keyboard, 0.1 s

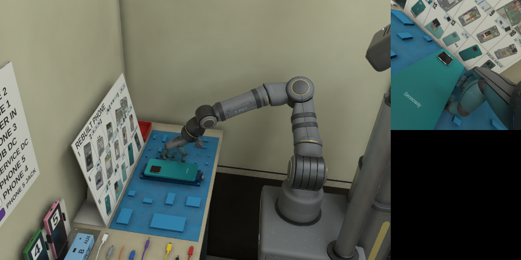R -52 911 1105, -1 99 -13, -99 2 16, 11, tips 15 23 90, 14 56 92, 5 36 62. Base. Camera 928, 2 57 82, 100 -3 0

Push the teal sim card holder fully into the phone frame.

> a1 s1
